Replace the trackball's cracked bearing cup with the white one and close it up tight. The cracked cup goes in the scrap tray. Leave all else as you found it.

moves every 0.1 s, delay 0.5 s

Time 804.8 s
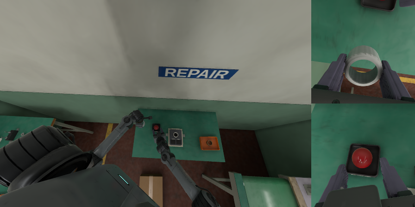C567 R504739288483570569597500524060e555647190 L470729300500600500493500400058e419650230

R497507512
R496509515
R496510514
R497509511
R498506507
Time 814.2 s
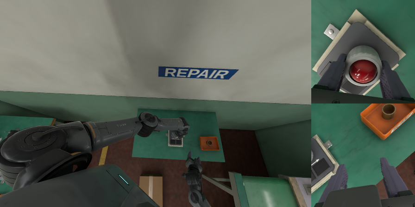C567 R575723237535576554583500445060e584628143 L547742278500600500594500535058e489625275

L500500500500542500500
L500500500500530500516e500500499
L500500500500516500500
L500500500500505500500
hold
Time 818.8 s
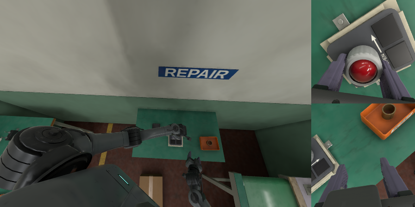C567 R575723237535576554583500445060e584628143 L546742278500600500430500429058e470642261

L500500500500546500500
L500500500500551500500
L500500500500552500500
L500500500500551500500e513487514
L500500500500551500500
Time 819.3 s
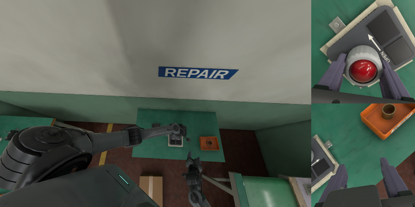C567 R575723237535576554583500445060e584628143 L547742278500600500418500443058e470642263

L499500500500551500500
L499500500500551500500
L500500500500552500500
L500500500500551500500
L500500500500551500500
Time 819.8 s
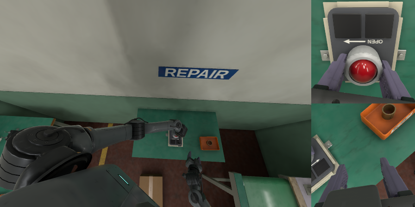C567 R575723237535576554583500445060e584628143 L547742278500600500406500533058e476636271

L499500500500551500500
L499500500500551500500e512490499
L499500500500552500500
L499500500500551500500
L500500500501551500500
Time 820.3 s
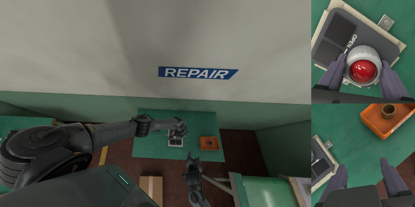C567 R575723237535576554583500445060e584628143 L547742278500600500476500597058e482630275

L500500500501551500500
L500500500500552500500
L500501500501552500500
L500500500501551500500
L500500501500551500500
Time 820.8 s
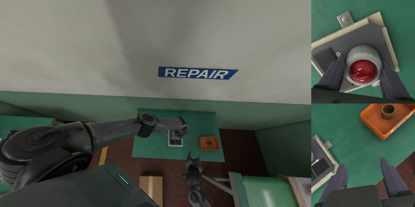C567 R575724237535576554583500445060e584629143 L547743278500600500568500573058e488626275

L500501501501550500500
L500500501501545500500
L500500501500539500500
L499500500500532500500e499502502
L499500500500525500500
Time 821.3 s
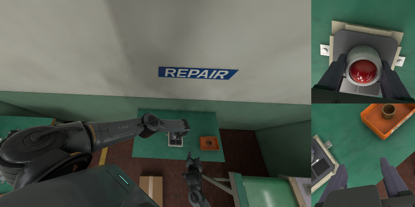C567 R575724237535576554583500445060e584629143 L546743277500600500599500484058e492623273

L499501500500515500500
hold
L500500501
hold
hold
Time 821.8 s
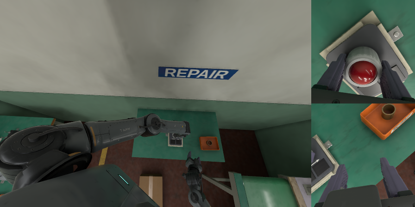C567 R575724237535576554583500445060e584629143 L547743278500600500560500420059e493621273

L500500501500502500517
hold
hold
hold
L500500499500502500500
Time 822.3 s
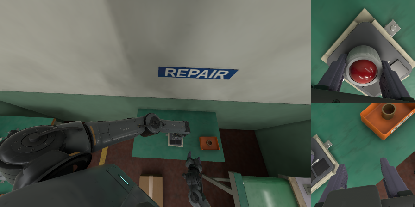C567 R575723237535576554583500445060e584629143 L546743278500600500550500414058e493621273

L500500499
L500499500
L500491500
L500480500
L499466500500499500500
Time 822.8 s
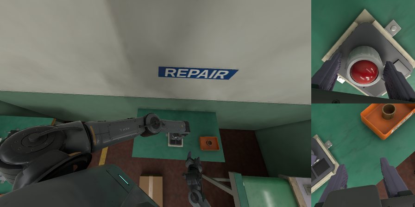C567 R575723237535576554583500445060e584629143 L546743278500600500549500413075e493621273

L495457499500497500500
L485462496500491500500
L474474492499485501500
L470484490499482501500
L471490491500483500500
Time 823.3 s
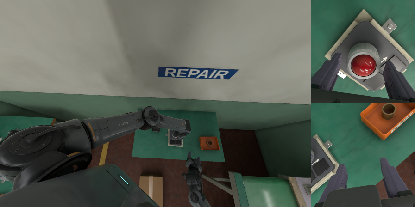C567 R575723237535576554583500445060e584629143 L546736278500600500549500413075e492619281

L477494493500487500500
L484497495499491500500
L493499497499495500500
hold
L500500500
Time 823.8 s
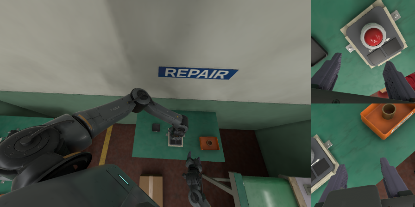C567 R575723237535576554583500445060e584629143 L536720275500600501567500426075e480612301

hold
hold
hold
hold
hold
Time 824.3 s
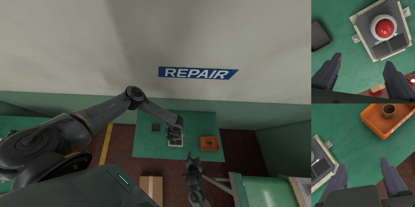C567 R575723237535576554583500445060e584629143 L530719273501600500576499435075e473613305

hold
hold
hold
hold
hold
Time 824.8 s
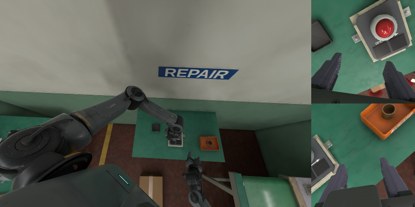C567 R575723237535576554583500445060e584629143 L530719273501600500576500434075e473613305

hold
hold
hold
hold
hold
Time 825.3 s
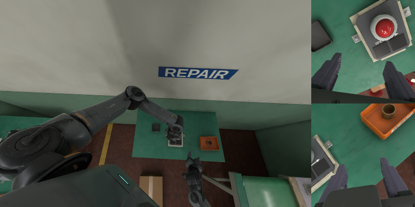C567 R575723237535576554583500445060e584629143 L530719273501600500576500434075e473613305

done
